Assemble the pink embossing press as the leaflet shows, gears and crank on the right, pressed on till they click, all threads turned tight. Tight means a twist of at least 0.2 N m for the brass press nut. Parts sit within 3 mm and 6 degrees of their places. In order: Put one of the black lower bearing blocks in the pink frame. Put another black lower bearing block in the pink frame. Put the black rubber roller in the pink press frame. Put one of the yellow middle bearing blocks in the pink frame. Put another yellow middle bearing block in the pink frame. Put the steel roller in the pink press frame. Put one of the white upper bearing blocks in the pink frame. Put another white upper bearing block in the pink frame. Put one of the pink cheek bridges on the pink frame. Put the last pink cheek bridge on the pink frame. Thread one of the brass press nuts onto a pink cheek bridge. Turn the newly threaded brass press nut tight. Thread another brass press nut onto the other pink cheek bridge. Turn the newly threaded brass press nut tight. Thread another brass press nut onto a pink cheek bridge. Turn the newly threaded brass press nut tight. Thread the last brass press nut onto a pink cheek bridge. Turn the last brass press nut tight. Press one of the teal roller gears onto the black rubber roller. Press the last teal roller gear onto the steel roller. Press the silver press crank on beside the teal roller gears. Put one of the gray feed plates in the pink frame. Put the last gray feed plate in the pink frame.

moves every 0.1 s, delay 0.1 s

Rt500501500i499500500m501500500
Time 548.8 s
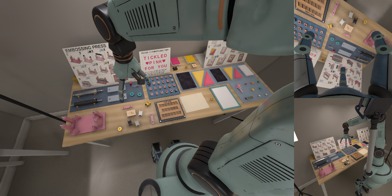C562 R482590318500600501401500485142t500418647i571541647m429541647e544502263

R505502505500507500500t500512500i490494500m510494500
R511505513500518500500
R519508524500531500500t500511499i491495499m509495499
R527510532501543500500t500507499i491495499m509495499
R532512537501550500500t500506500i490495500m510495500
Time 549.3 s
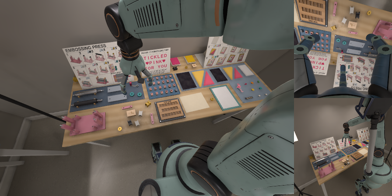C562 R490593328499600501404499529119t500432646i558534647m442534647e544503265

R532512537501550501500t500505500i490494500m510494500
R532512538501551501500t500506500i489494500m511494500
R532512538501551500500t500507500i490494500m510494500
R531512537501550500500t500508500i490494500m510494500
R532512538501551500500t500508500i490494500m510494500
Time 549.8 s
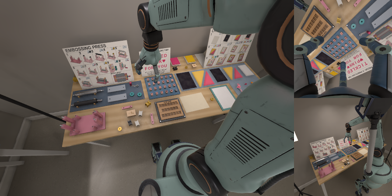C562 R507600348499600502469498595089t500442647i543525647m457525647e543506275

R532512537501551501500t500508500i490494500m510494500
R532513538501551501500t500509500i496497500m504497500
R532513538501551501500t500510500i496497500m504497500
R532512538501551501500t500512500i497498500m503498500
R531512537501551501500t500504500i493497499m507497499
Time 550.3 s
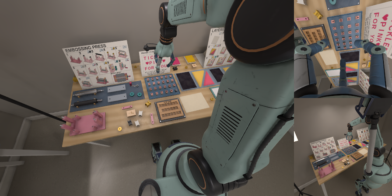C562 R523606367498600503553499585068t500455647i535520647m465520647e544511286

R531512537501550501500t500516496i476487492m524487492
R531512537501550501500t500506499i492496498m508496498
R531513538501551502500t500520494i482489492m518489492
R531513538501551502500t500496502i513507504m487507504
R531513538501551502500
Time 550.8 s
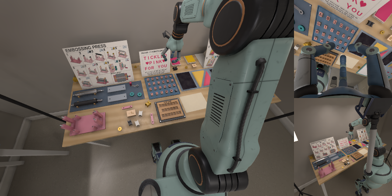C562 R541613390498600504600502495028t500474643i517510642m483510642e549524305

R531512537501550502500
R531512538501550502500
R530514537500549502500
R529516535500548502500t500499500
R524523530501540502500
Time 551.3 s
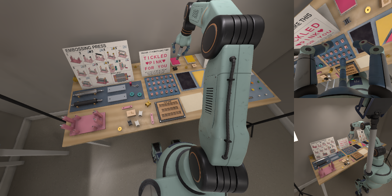C562 R558621410498600505556506417058t500463646i532518647m468518647e556543321

R518531522501530502500
R510540513501518501500
R504548506501507500500
R500554501
R499555500
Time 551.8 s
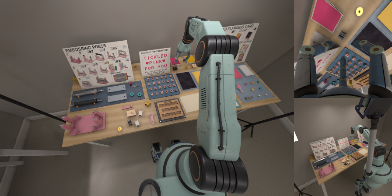C562 R563643417498600506528507404058t500463646i532518647m468518647e559559329

R499547500
R500534499
R500520499
R500508500
R500502500500501500500
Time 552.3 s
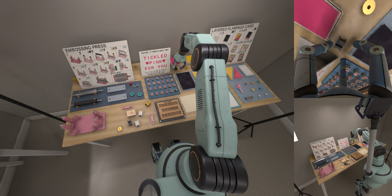C562 R563660417498600507528507404058t500463646i532518647m468518647e559566332

hold
Ri499499500m501499500
Ri488493501m512493501
hold
Ri487493500m513493500
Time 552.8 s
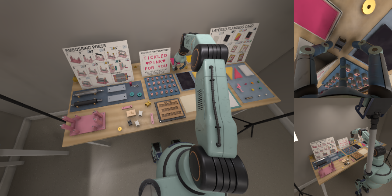C562 R563660417498600507528507404047t500463646i525514648m475514648e559566332

Ri489494499m511494499
hold
hold
hold
hold
hold
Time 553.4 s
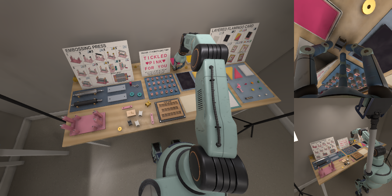C562 R563660417498600507528507404030t500463646i514508647m486508647e559566332

R500505499500499500500
R501511498
R501512499
R500510500
R499507501
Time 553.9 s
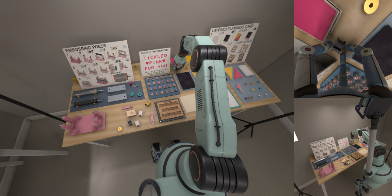C562 R563664416498600507528507404030t500463646i514508647m486508647e559568333

R500505501
hold
hold
hold
Rt500506502i496498500m504498500
hold
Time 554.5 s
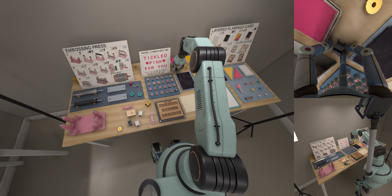C562 R563665417498600507528507404029t500464647i513508647m487508647e559569333

Rt500507501
Rt500510500
Rt500511499
Rt500511498
Rt500514496i499496499m501497499
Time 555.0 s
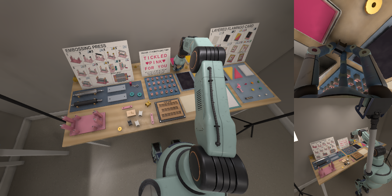C562 R563665417498600507528507404020t500473649i510508647m490508647e559569333

Rt500515495i499494498m501494498
Rt500517493i499491497m501491497
Rt500518493i498489497m502490497
Rt500518492i496489496m503489496
hold
R500499500
R500489500
R500477500
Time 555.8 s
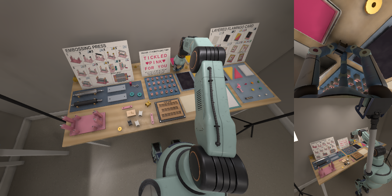C562 R563665417498600507528507404019t500475648i510509647m490509647e559569333

R500462500
R499452499
R495452496500499500500
R489458492500497500500
R480470484500494499500
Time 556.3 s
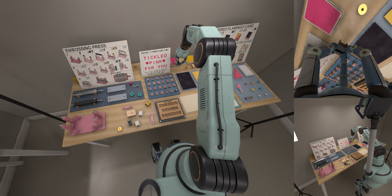C562 R562643415498600507530508405019t500475648i510509647m490509647e557554327

R471480476500491499500
R463488470500488499500
R460493467500487498500
R459496466500487498500
R457496465500487499500
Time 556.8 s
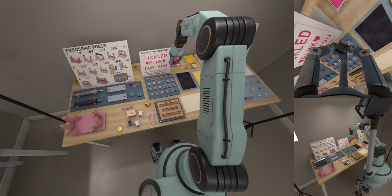C562 R544635401499600508548508412019t500475648i510509647m490509647e548535316

R458496466499487499500
R458495466499487498500
R458496466500487498500
R458496466500487499500
R458496466499487499500
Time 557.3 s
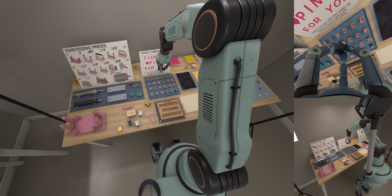C562 R524633383501600509566506425019t500475648i510509647m490509647e540526306

R458495466499487499500
R458496466500487499500
R458496466500488499500
R459496466500488498500
R458496465499487498500
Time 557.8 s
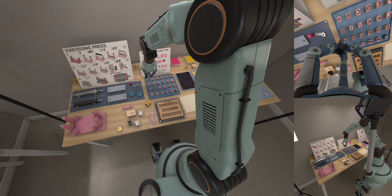C562 R499630362501600510584504445019t500475648i510509647m490509647e531518293

R458496466499487499500
R457496466499487499500
R458496466499487499500
R458496466500487498500
R458496466500487498500
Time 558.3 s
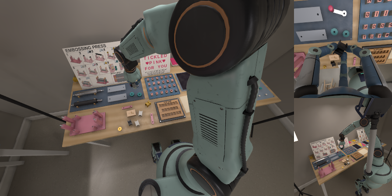C562 R476628343503599510595501467019t500475648i510509647m490509647e523516286

R459496466499487499500
R458496466499487499500
R458496466499487499500
R458496466499487498500
R457496466500487498500
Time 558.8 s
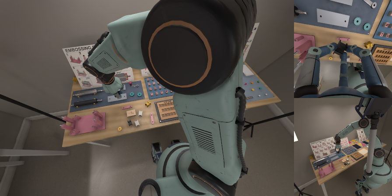C562 R454626324504599510600497491019t500475648i510509647m490509647e512518280

R458497466500487499500
R458497465499487499500
R458496466499487498500
R460499468499488498500
R470510476499491499500
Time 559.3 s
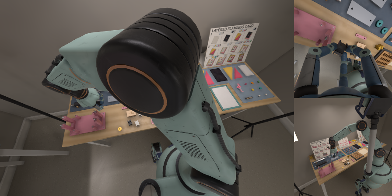C562 R431624305505599511598493516019t500475648i510509647m490509647e499524273

R482521485500494500500
R492523493
R498520498
R501514500
R501508500
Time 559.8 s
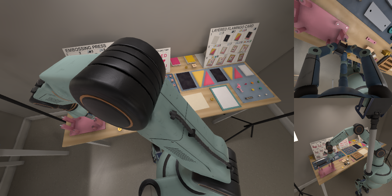C562 R424634299505599512597492523019t500475648i510509647m490509647e493529273

R500503500
hold
hold
hold
R502502500
R504504499500500499500
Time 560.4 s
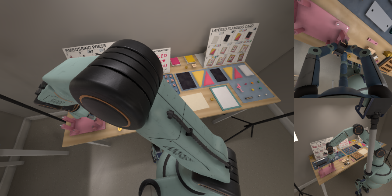C562 R424635299505599512597492523019t500475648i510509647m490509647e493529273

R503505499
R501505500
hold
R501502500
R502501499
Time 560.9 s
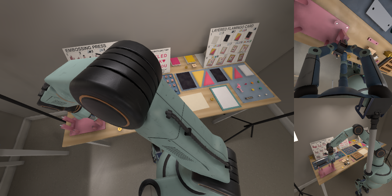C562 R425637299506599512597491523019t500475648i510509647m490509647e492530273

R503501498498500501500
R504502500494500505500
R504502502492501508500
R502502501493501508500
R500502501495501505500
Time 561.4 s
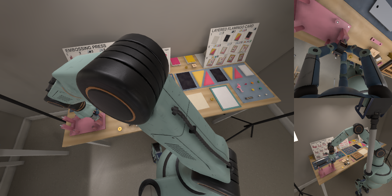C562 R426638299498600503597501522018t500475648i510509647m490508647e496527276

R500502501
R500502500499501501500
R500501500
hold
R500500500
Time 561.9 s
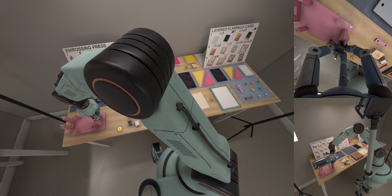C562 R426639299495600500598505521018t500475648i510509647m490508647e497527277

hold
R500502500
R500509500
R500517500
R500524500
R501528500
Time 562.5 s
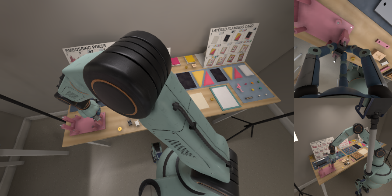C562 R426643299495600500598505521018t500475648i510509647m490508647e495529277

R501529500500499500500
R501527500
R501520500
R501513500
R501506500
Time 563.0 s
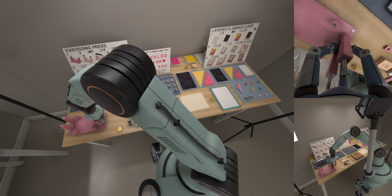C562 R426657300495600500597505522018t500475648i510509647m490508647e489537280

R501502500
hold
hold
Rt500493499i503502500m497502500
Rt500495498i504503500m496503500
Rt500495498i505503500m495503500
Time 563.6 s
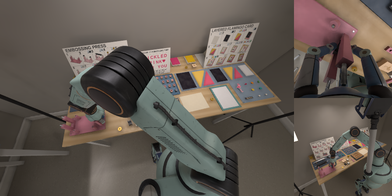C562 R426658300495600500597505522023t500471647i511509646m489509646e489537280

Rt500493498
Rt500490500i501499500m500499500
Rt500493501i499497500m501498500
Rm501497500
Rt500500501
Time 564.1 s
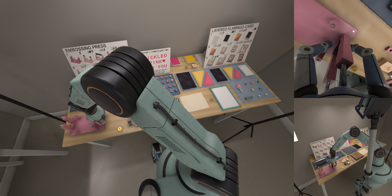C562 R426658300495600500597505522032t500461647i514509647m486509646e489537280

Rt500501500
hold
hold
R502496500
R504489500
R503474501
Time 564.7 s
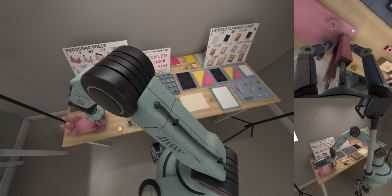C562 R427656300495600500597505522030t500462647i513508647m486508646e491535280

R501459501
R499450500
R499449500
R499458500
R500471500
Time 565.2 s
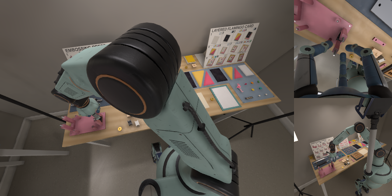C562 R427632300494600500597505522030t500462647i513508647m486508646e500524276

R500485500
hold
hold
hold
B500501500
B499503500
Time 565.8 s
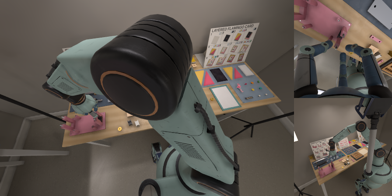C562 R427628300495600500597505522030t500462647i513508647m486508646e501523275

B498507501
B497512502
B496516502
B495519502
B494522502
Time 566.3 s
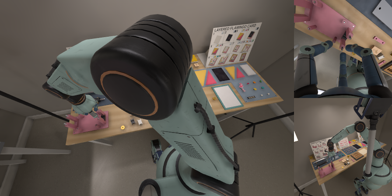C562 R427629300495600500597505522030t500462647i513508647m486508646e501523275

B493525503
R499500500 B493528503
B492530503
B492532504
B491535504
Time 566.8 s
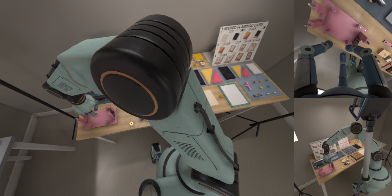C562 R427628300495600500597505522030t500462647i513508647m486508646e503523276

B490536504
B490537504
B490538504
B490539504
B490539504
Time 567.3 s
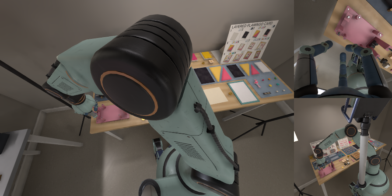C562 R427628300495600500597505522030t500462647i513508647m486508646e501523275

B490538505
B490537505
B490536504
B491535504
B492532503
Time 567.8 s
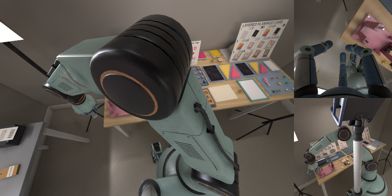C562 R427628300495600500597505522030t500462647i513508647m486508646e502523275

B492530503
B493527503
B494524503
B494521503
B495518502
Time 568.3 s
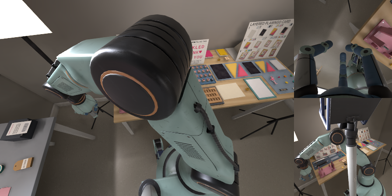C562 R427629300495600500597505522030t500462647i513508647m486508646e501523275

B496515501
B498511501
B499507501
hold
hold
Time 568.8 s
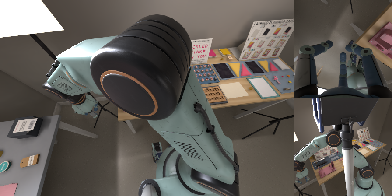C562 R427629300495600500597505522030t500462647i513508647m486508646e502523275

hold
R511501502500495500500t500511500i508504500m493504500
R523503505499489500500t500512500
R537503507499483501500t500512500
R547504510499479501500t500500499i497498498m503498498
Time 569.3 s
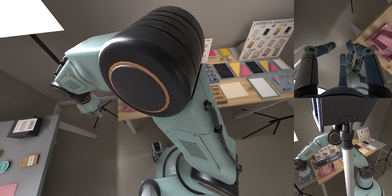C562 R437630302494600498593506536032t500474647i520512647m481511646e507519276

R552505511498476501500t500502500i501500500m499501500
R553506511498475501500
R553506510499475501500
R554505510499475502500
R554505511498475502500t500501500
